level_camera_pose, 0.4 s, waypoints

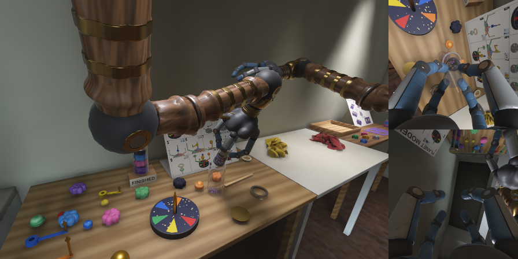R 189 62 770, -95 26 -15, -2 -56 -83, 59, tips 0 -39 179, 39 0 179, 0 39 179, -39 0 179. L 136 299 627, -28 91 30, -80 -39 45, 37, tips 0 29 179, 29 -1 179, 0 -27 178, -27 0 178. Base. Camera 516, 1 33 94, 100 -4 0
R547515442405526485498444417059t500500500i500500500m500500500r500500500 L534575407472591530420461545037t500500500i500500500m500500500r500500500 B500500500

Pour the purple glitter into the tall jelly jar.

R547515443405526485498444417059t500501501m500499500 L526573415511599490415515550022t501485493i478501489m502519491r518501491
